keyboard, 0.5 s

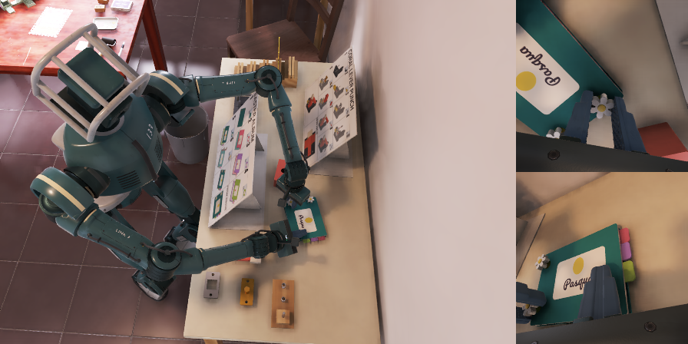R 172 1325 584, 73 52 45, 28 36 -89, 0. L 136 1324 699, 0 100 0, -74 0 68, 23. Base. Camera 1354, 1 85 53, 100 -2 0

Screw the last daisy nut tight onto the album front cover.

L> e58 x8
